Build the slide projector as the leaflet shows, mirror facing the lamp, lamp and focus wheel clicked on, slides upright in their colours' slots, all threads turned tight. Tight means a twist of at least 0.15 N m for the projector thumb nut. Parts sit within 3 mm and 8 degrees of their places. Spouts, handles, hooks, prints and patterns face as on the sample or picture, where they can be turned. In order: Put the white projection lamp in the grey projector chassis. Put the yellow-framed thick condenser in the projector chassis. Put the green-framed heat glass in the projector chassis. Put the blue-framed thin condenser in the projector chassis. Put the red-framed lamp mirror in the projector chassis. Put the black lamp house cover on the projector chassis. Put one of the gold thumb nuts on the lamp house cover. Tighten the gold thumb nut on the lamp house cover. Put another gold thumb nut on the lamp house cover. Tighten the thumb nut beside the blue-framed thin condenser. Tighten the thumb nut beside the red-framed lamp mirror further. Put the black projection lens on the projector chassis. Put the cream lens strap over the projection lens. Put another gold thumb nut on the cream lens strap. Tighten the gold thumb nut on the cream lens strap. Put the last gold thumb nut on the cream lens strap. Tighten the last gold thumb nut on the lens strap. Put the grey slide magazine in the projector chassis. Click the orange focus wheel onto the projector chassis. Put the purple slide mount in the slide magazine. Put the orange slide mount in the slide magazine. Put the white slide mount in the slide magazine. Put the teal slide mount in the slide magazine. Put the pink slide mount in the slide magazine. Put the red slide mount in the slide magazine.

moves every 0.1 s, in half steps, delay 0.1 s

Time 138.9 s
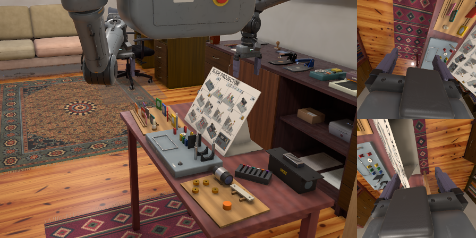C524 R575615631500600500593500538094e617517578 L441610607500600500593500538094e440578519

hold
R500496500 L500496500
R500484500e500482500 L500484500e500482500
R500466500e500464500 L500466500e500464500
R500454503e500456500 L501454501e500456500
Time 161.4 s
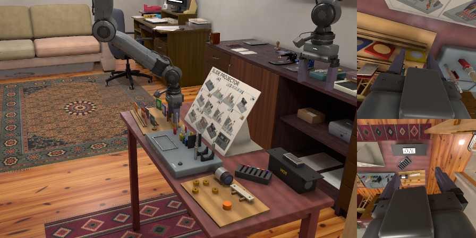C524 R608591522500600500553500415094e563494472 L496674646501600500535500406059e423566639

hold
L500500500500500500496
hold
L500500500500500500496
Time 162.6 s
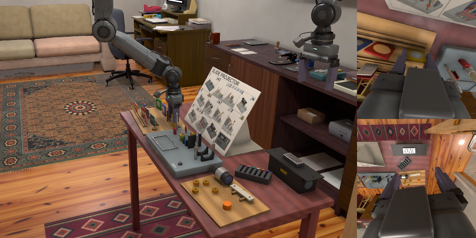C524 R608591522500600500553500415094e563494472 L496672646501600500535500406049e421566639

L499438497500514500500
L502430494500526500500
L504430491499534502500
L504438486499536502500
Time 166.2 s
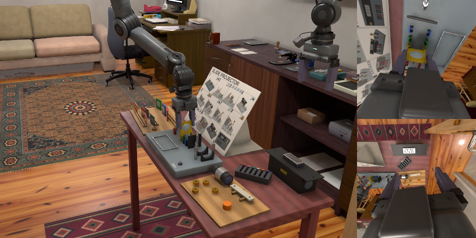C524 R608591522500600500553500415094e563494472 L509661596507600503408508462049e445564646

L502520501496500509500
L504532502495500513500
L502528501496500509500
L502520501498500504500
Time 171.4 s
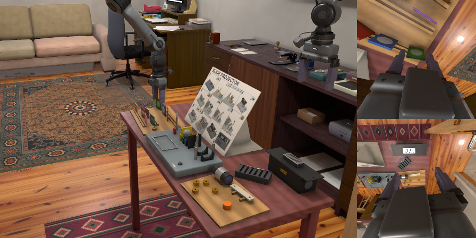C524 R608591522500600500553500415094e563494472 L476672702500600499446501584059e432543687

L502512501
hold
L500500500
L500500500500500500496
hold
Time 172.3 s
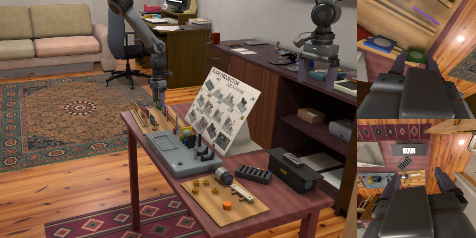C524 R608591522500600500553500415094e563494472 L476674702500600500446500584051e434544686

L500500500500500500496
L500500500500500500496
hold
L500500500500500500496
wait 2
L500480500
L501458498
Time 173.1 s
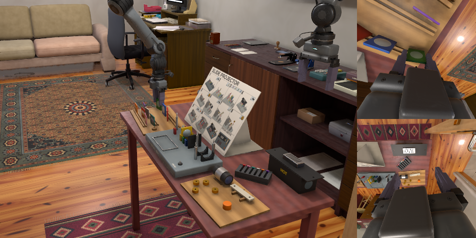C524 R608591522500600500553500415094e563494472 L476674702500600500446500584049e434544686

L500434494500494500500
L506418481500486500500
L513418458500478500500
L522430436500472500500
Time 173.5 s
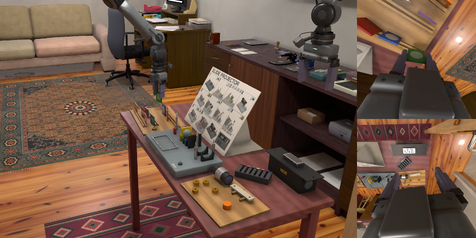C524 R608591522500600500553500415094e563494472 L476660700500600500442500581049e425536693

L527444418500470500500
L529456410499468502500
L530468406497468501500
L534476403498468499500
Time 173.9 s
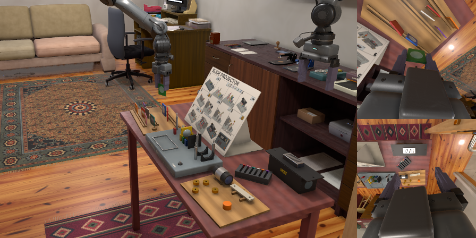C524 R608591522500600500553500415094e563494472 L482647683500600501425500566049e420535694

L532482401500468500500
L532484401500468500500
L532488401500468500500
L532490403500468500500
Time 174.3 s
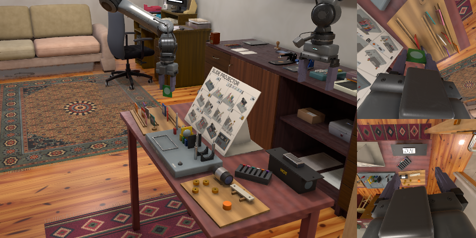C524 R608591522500600500553500415094e563494472 L489643662501600500411500546049e424542688

L534490403502468501500
L532490403502470501500
L532490401500468500500
L532490401500468500500
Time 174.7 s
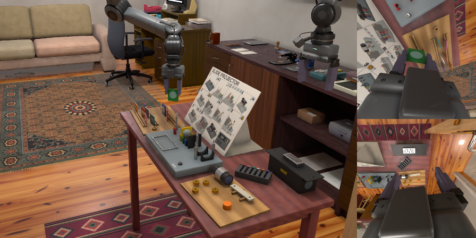C524 R608591522500600500553500415094e563494472 L496640640500600501403500524049e432551677

L532494403500468500500
L532498401500468500500
L532502403500468500500
L532508401500468500500
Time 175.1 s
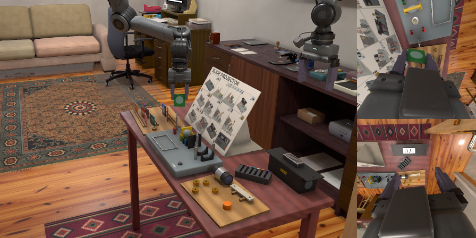C524 R608591522500600500553500415094e563494472 L504639616500600501400500496049e443561657

L531520405500470500500
L529532410500470500500
L524550427500470500500
L517562449501474498500
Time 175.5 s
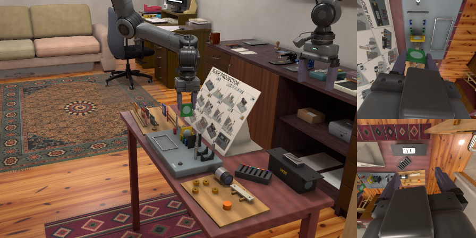C524 R608591522500600500553500415094e563494472 L510645595499600501404499473049e451563643

L510558476501482498500
L502544494499490497500
L501524503
L501506503500500500500
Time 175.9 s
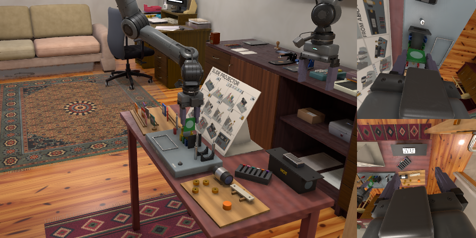C524 R608591522500600500553500415094e563494472 L512655590499600502408500462049e455563641

hold
L498500499
L497502501501500498500
L498510499501500492500
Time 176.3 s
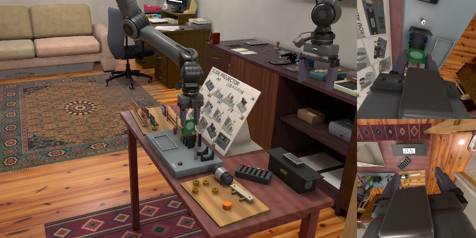C524 R608591522500600500553500415094e563494472 L512656591499600502408500461049e455563641

L496518498504500486500
L496520500503500488500
L498516499501500492500
L498510499
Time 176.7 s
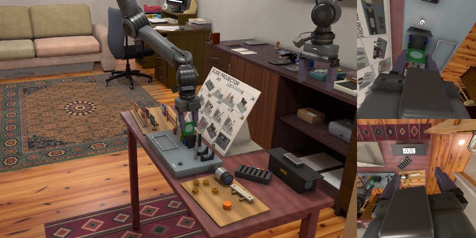C524 R608591522500600500553500415094e563494472 L512660590507600504408508462049e455562645

L494504498
L494504498499500502500
L498510499500500504500
L500522500498500510500
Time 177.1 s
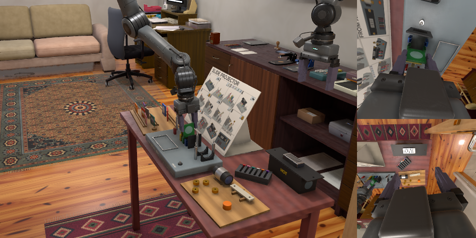C524 R608591522500600500553500415094e563494472 L511661590509600504408509461049e455562645

L502530501495500513500
L502528501496500509500
L500520500498500506500
L500510500
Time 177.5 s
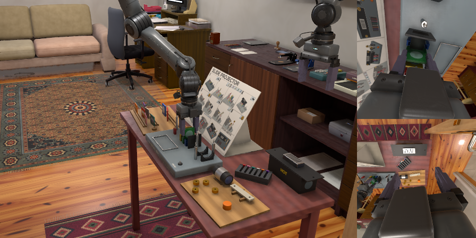C524 R608591522500600500553500415094e563494472 L512667591501600502408502461049e459562639

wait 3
L500500500500500500510
L500500500500500500507
hold
hold
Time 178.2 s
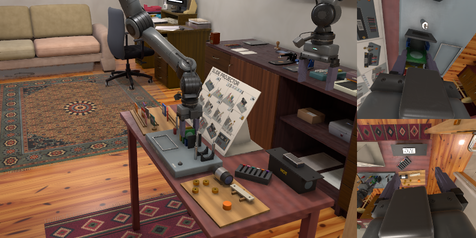C524 R608591522500600500553500415094e563494472 L512667590500600501408500461049e459562638

hold
L500500500
hold
hold
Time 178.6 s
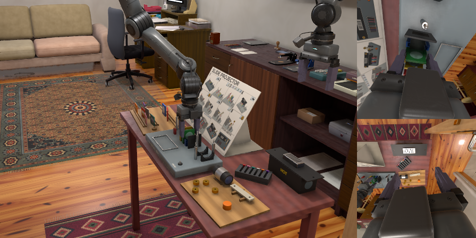C524 R608591522500600500553500415094e563494472 L512667590500600501408500461056e459562638

L500498500
L500480500
L499458502500498500500
L497434507500492500500
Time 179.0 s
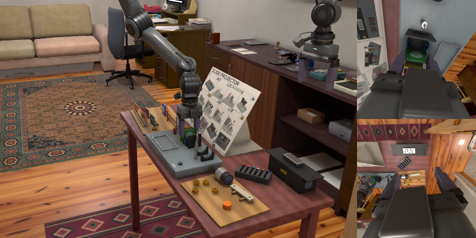C524 R608591522500600500553500415094e563494472 L512666590500600501408500461056e458562639

L494418515500484500500
L488422534500474500500
L483436556500466500500
L476458573500464500500
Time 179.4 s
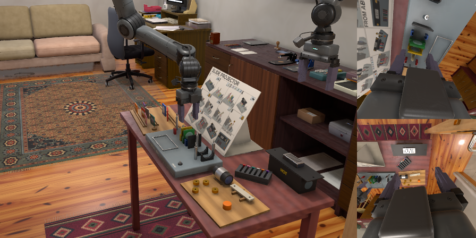C524 R608591522500600500553500415094e563494472 L510648596501600501415501448056e444565644

L473476580499464502500
L474490584499464502500
L473500586502464501500
L471506585502464501500
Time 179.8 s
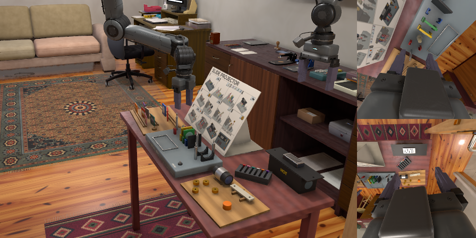C524 R608591522500600500553500415094e563494472 L505643613500600500432500426056e431565648

L472510584500464500500e458490528
L474514583500464500500
L476518583500464500500
L475522581500464500500
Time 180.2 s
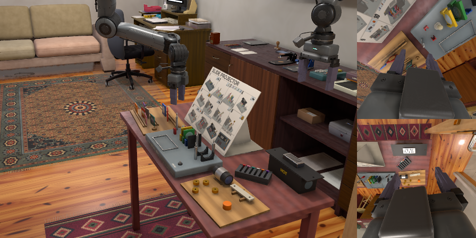C524 R608591522500600500553500415094e563494472 L499645630500600500452500412056e424564652

L473524582500464500500
L473524582500464500500
L475524581500464500500
L475524581500464500500
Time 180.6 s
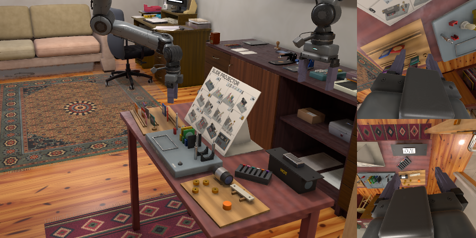C524 R608591522500600500553500415094e563494472 L494650648500600500478500402056e417561656

L475524581501464498500
L473526580501464498500
L473526580500464500500
L477526577500466500500
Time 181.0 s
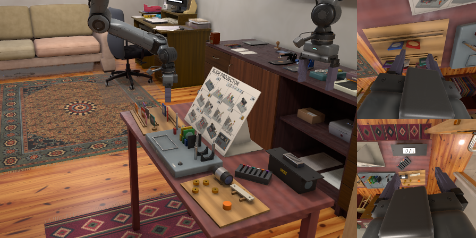C524 R608591522500600500553500415094e563494472 L487656668500600500509500400056e414559660

L479526571500468500500
L484528550500474500500
L491526527500482500500
L498516510
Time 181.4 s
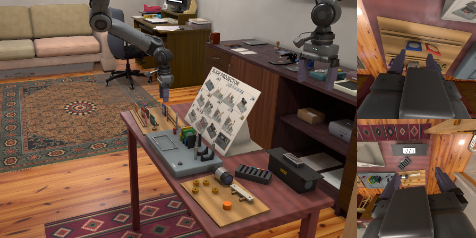C524 R608591522500600500553500415094e563494472 L483662681500600499529499404056e415559661

hold
hold
hold
hold
L501510498502498501500
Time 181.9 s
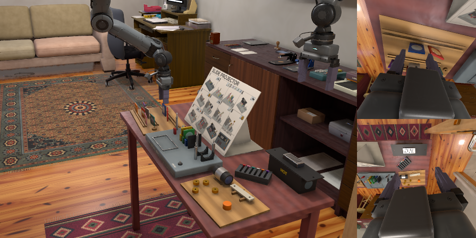C524 R608591522500600500553500415094e563494472 L483664682500600499533499405056e416559661

L501524498503498499500
L503532499
L500534500
L502530501
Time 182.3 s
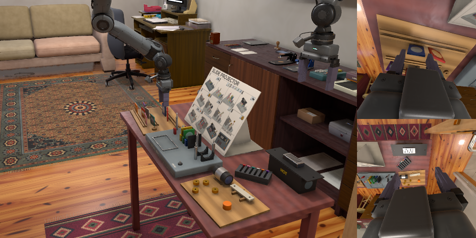C524 R608591522500600500553500415094e563494472 L483668682500600500533500406056e418560661

L500528500
L499516502
hold
L500500500
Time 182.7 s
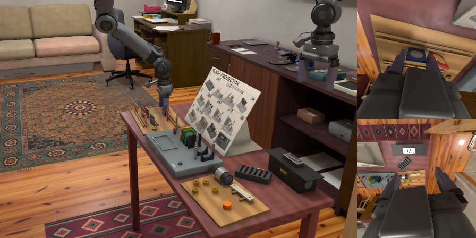C524 R608591522500600500553500415094e563494472 L483674682500600500533500406056e421560661

L498500499500500500496
hold
L500500500
hold
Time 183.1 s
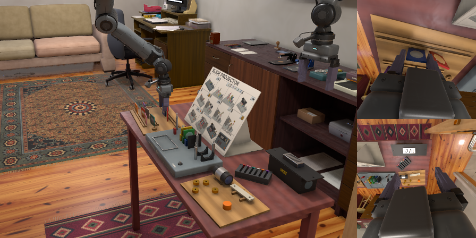C524 R608591522500600500553500415094e563494472 L483674682501600500533500406052e421560660

L500500500500500500496
L500500500
L500500500500500500496
hold
L500500500500500500496
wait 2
L500478500
